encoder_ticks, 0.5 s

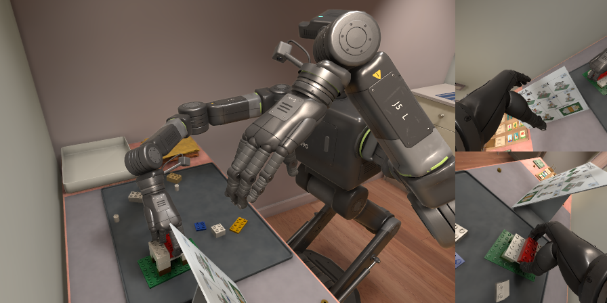R joints 92 16 -83 59 111 -67 -53, 588 3 80, 0 0 -100, 0 100 0, 58, tips 15 11 124, 24 83 125, 7 83 125, -10 42 56, -22 41 51. L joints 111 42 -51 90 71 -111 38, 524 259 397, 0 0 -100, -100 0 0, 96, tips 15 12 123, 21 -106 124, 4 -106 125, -13 -107 122, -28 -104 102. Torso joints 205. Base. Camera 782 546 656, -48 -73 -48, -84 54 2
3092,2229,1103,2721,3313,1283,1450,58,15,11,124,24,83,125,7,83,125,-10,42,56,-22,41,51,3306,2530,1468,3069,2857,785,2477,96,15,12,123,21,-106,124,4,-106,125,-13,-107,122,-28,-104,102,205,0,0,2048

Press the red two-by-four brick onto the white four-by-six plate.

3070,2224,1101,2709,3305,1293,1435,43,18,43,117,23,67,123,6,67,122,-10,43,55,-22,42,51,3307,2527,1467,3063,2856,786,2474,96,15,12,123,21,-106,124,4,-106,125,-13,-107,122,-28,-104,102,204,0,0,2048
